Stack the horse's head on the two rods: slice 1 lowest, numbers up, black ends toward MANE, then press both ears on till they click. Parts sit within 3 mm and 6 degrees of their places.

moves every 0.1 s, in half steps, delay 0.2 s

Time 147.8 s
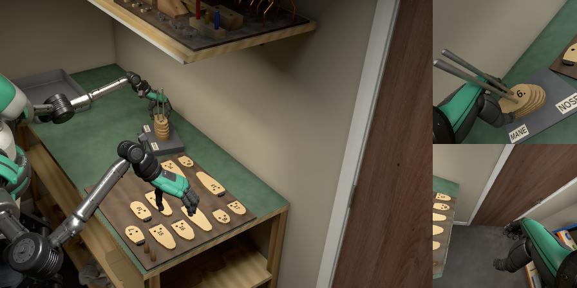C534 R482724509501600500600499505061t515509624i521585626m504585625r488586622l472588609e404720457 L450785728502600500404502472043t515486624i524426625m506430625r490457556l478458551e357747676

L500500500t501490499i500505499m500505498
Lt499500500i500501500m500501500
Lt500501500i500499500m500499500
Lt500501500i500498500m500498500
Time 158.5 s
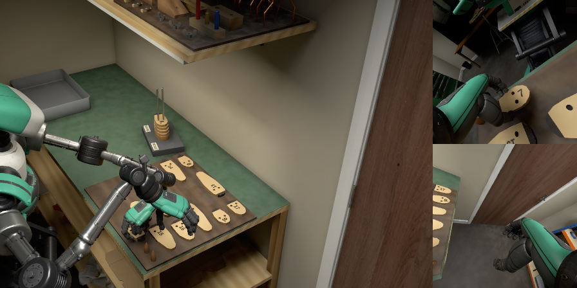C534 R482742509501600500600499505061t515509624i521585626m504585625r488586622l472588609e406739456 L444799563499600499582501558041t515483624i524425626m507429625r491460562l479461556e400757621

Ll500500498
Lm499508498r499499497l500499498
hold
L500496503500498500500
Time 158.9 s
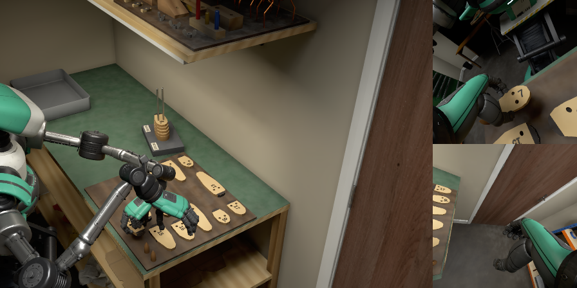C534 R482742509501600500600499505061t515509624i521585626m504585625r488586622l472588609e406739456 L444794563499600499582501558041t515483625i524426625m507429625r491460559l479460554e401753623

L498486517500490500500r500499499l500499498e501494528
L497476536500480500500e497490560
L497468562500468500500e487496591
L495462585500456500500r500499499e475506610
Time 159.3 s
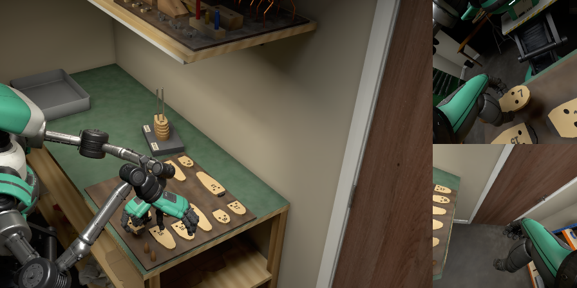C534 R482742509501600500600499505061t515509624i521585626m504585625r488586622l472588609e406739456 L444793565499600499579501562041t515483625i524426625m506429625r490459557l478459552e401752625

L493460599499450501500e463508618
L493460605499448501500e451504613
L493462605499448501500e445500604
L493464605500448500500
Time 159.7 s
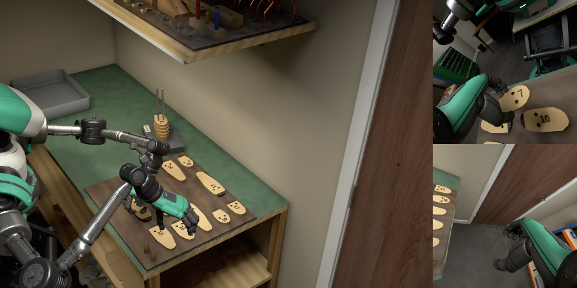C534 R482742510501600500600499505061t515509624i521585626m504585625r488586622l472588609e406739456 L443785582500600499556501583041t515483625i524426625m506429625r490458556l478459551e396753646

L493466605500448500500
L493462605500448500500
L493464605499448501500
L493464605499448501500
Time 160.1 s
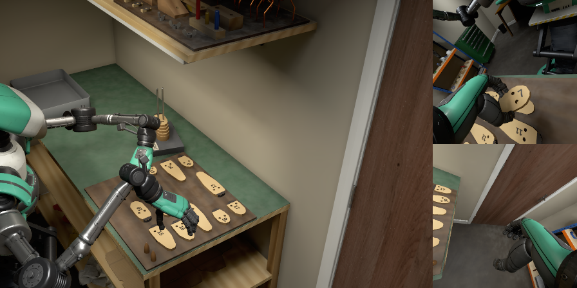C534 R482742509501600500600499505061t515509624i521585626m504585625r488586622l472588609e406739456 L441777604500600498521501598041t515483625i524426625m506429625r490458556l478459551e383752666

L495464604500448500500
L495462604500448500500
L493464605500448500500
L493464605500448500500
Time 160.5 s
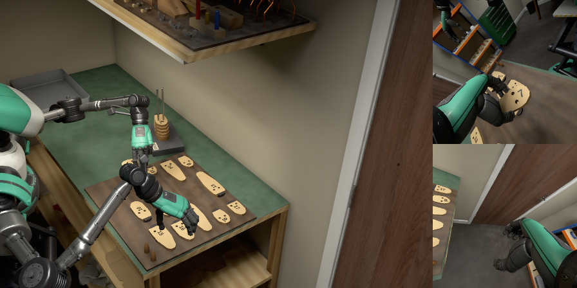C534 R482742509501600500600499505061t515509624i521585626m504585625r488586622l472588609e406739456 L439770626501600498483502598041t515483625i524426625m506429625r490458556l478459551e368750680

L493464605501448501500
L495462604500448500500
L495462604500448500500
L493464605500448500500
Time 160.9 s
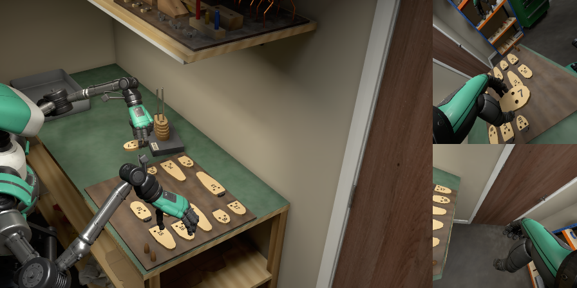C534 R482742509501600500600499505061t515509624i521585626m504585625r488586622l472588609e406739456 L438763648501600499447502585041t515483625i524426625m506429625r490458556l478459551e353746687

L492464604500448500500
L493462605500448500500e461472510
L493462605500448500500
L493464605500448500500
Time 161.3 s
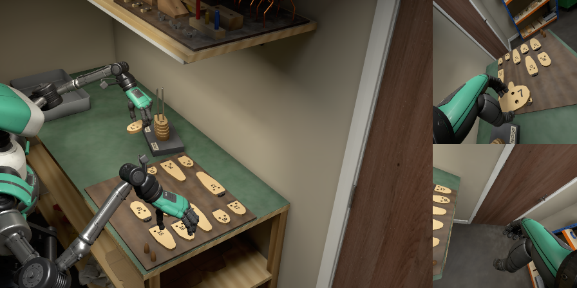C534 R482742509501600500600499505061t515509624i521585626m504585625r488586622l472588609e406739456 L436755670502600498419502559041t515483625i524426625m506429625r490458556l478459551e343742691

L493464602500448500500
L493464602501448501500
L495464604503448500500
L495464604501448499500
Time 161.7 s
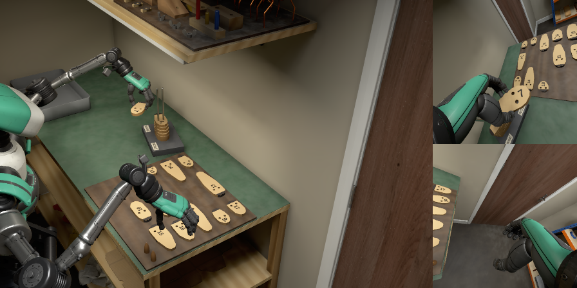C534 R482742509501600500600499505061t515509624i521585626m504585625r488586622l472588609e406739456 L435748692502600499403502525041t515483625i524426625m506429625r490458556l478459551e337737692

L493466602500450500500t500481496r500499500l500499500
L494472595500452500500
L496480578501460501500
L498488558503470500500
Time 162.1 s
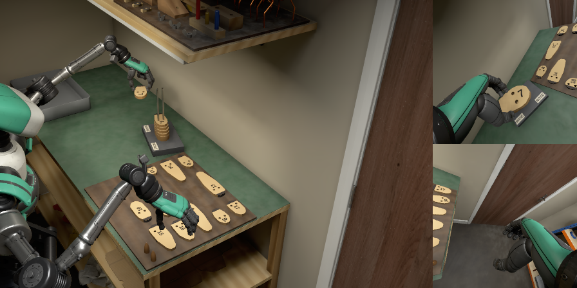C534 R482742509501600500600499505061t515509624i521585626m504585625r488586622l472588609e406739456 L433740714502600499401502488041t514483624i524426625m506429625r490457556l478458551e338735692

L499496537503482500500
L499502521503490500500
L500504508501494501500
Lt503482497
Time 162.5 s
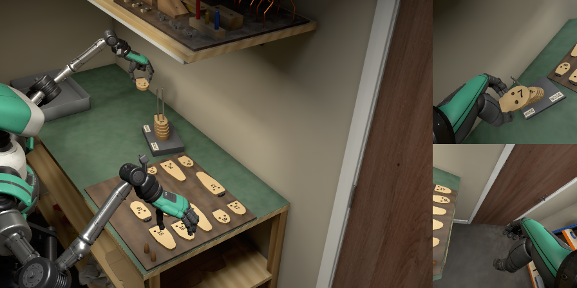C534 R482742509501600500600499505061t515509624i521585626m504585625r488586622l472588609e406739456 L432739725502600500405502469041t513483624i524426625m506429625r490457556l478458551e342734691

hold
hold
hold
L517500502
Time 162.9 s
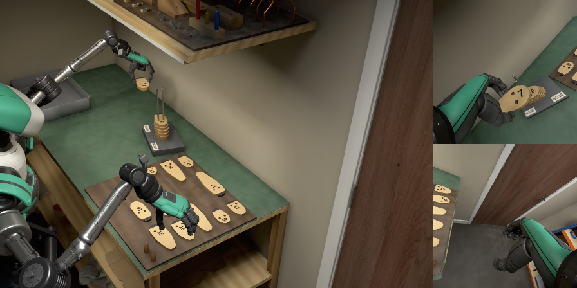C534 R482742509501600500600499505061t515509624i521585626m504585625r488586622l472588609e406739456 L432739726501600501406502467041t514483624i524426625m506429625r490457556l478458551e342734691

L537502504
L555504505500502500500
L561504504e557486482
L561504504e554480479
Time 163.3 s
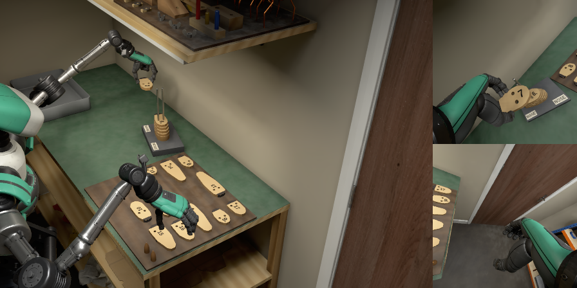C534 R482742509501600500600499505061t515509624i521585626m504585625r488586622l472588609e406739456 L437739726501600500405501467041t514483624i524426625m506429625r490457556l478458551e346734690

L553504505e547484478
L533508503e532496486
L516512501
L504516501
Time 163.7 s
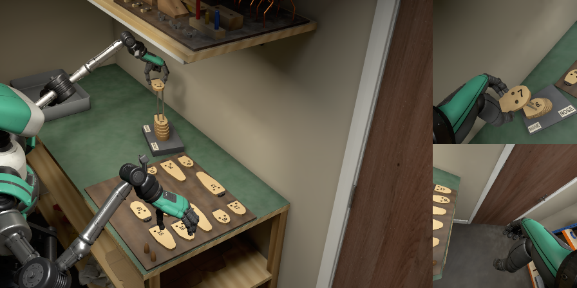C534 R482742509501600500600499505061t515509624i521585626m504585625r488586622l472588609e406739456 L449741727501600500405501468041t514483624i524426625m506429625r490457556l478458551e358730686

L501514501
L500510500
L500504500
hold
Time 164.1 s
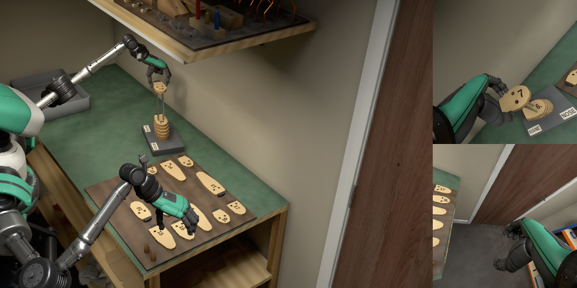C534 R482742509501600500600499505061t515509624i521585626m504585625r488586622l472588609e407739456 L450744728501600501405502468041t514483624i524426625m506429625r490457556l478458551e359731686

hold
hold
L500512500
L500532500
L500558500
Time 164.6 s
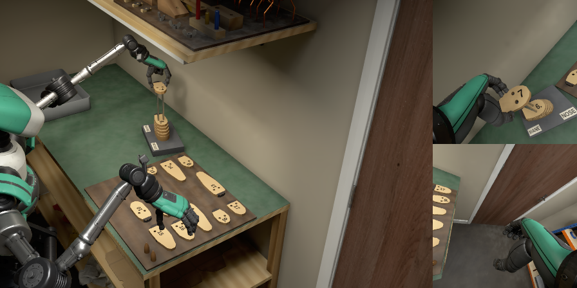C534 R482742509501600500600499505061t515509624i521585626m504585625r488586622l472588609e406739456 L450744728502600501405502468041t514483624i524426625m506429625r490457556l478458551e359732686

L501580501
L501596501
L499600501
L500594500
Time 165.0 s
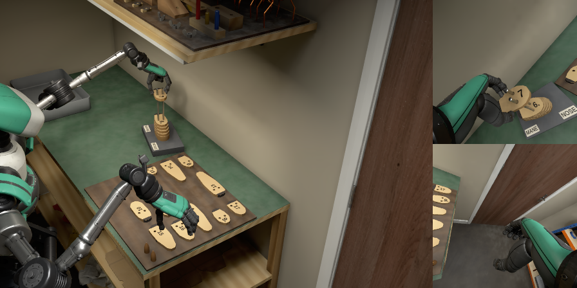C534 R482742509501600500600499505061t515509624i521585626m504585625r488586622l472588609e406739456 L450755728501600501405502468041t514483624i524426625m506429625r490457556l478458551e355737688

L500582500
L500566500
L500548500501502499500
L500530500
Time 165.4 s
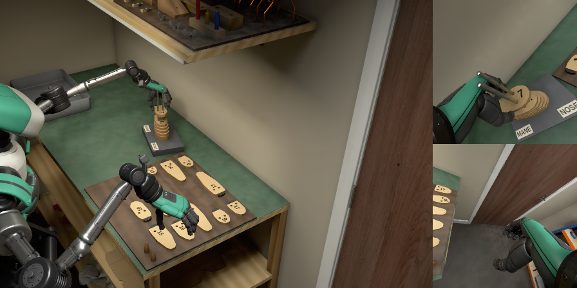C534 R482742510501600500600499505061t515509624i521585626m504585625r488586622l472588609e406739456 L450775728501600500405501468041t514483624i524426625m506429625r490457556l478458551e351744689

L500512500500500500500
hold
hold
hold
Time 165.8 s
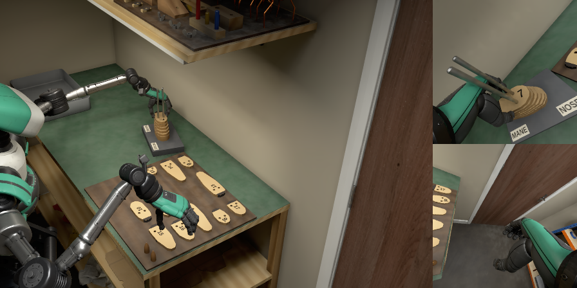C534 R482742509501600500600499505061t515509624i521585626m504585625r488586622l472588609e406739456 L450782728502600501405502469041t514483624i524426625m506429625r490457556l478458551e349747689

hold
Le504516496
Le508528491
Le512532490
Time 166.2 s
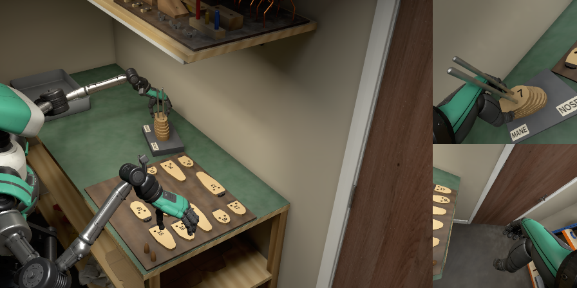C534 R482742509501600500600499505061t515509624i521585626m504585625r488586622l472588609e406739456 L450782728502600501405502468041t514483624i524426625m506429625r490457556l478458551e349747689

Le514530488
Le515532487
Le516532485
Le519532482
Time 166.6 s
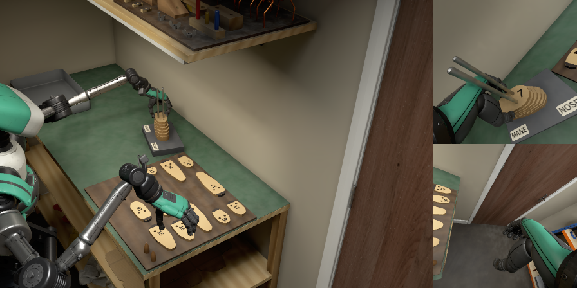C534 R482742509501600500600499505061t515509624i521585626m504585625r488586622l472588609e406739456 L450782728502600500405502469041t514483624i524426625m506429625r490457556l478458551e352753687

Le518526484
hold
hold
hold
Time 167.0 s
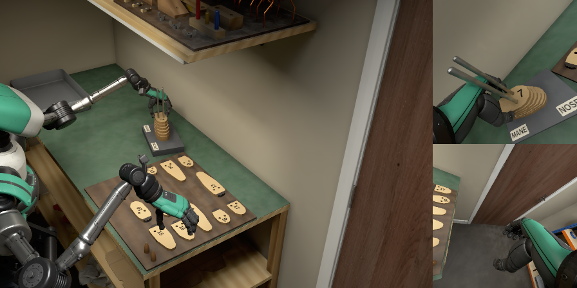C534 R482742509501600500600499505061t515509624i521585626m504585625r488586622l472588609e406739456 L450782728502600500405502469041t514483624i524426625m506429625r490457556l478458551e356759683

L500502500t501484498i499508499m500507498
L500504500t501493499i500503499m500503499
Lt500501500i500499500m500499500
Lt500501500m500499500
Lt500502500i500499500m500498500
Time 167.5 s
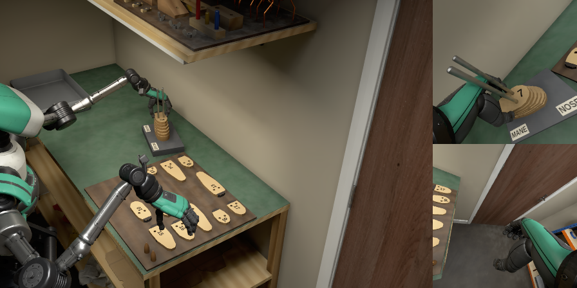C534 R482742509501600500600499505061t515509624i521585626m504585625r488586622l472588609e406739456 L450782728502600501405502469042t514484624i524425625m506429625r490457556l478458551e356759683

L499496501t500502500i500498500m500498500
L496480504t500504500i500496500m500495500
L488462510500498500500t501508500i500491500m500488500r500500503l500501501
L461458513500496500500i500491500m500488500r500502506l501502505
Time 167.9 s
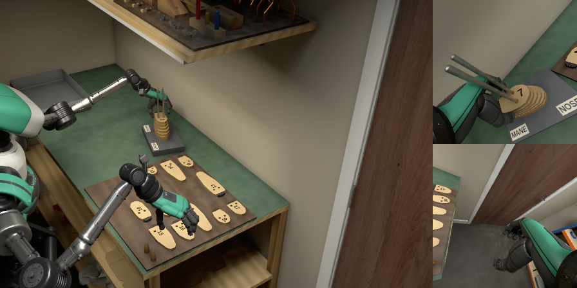C534 R482742509501600500600499505061t515509624i521585626m504585625r488586622l472588609e406739456 L450782728502600501405502469047t514486624i524423625m506426625r490457556l478458551e356759683

L433462511500494500500r500501504l501503505
L411474497500492500500r500502505l501502505
L407482474499490499500r500502504l500501504
L427490441500492500500m500499500l500500503
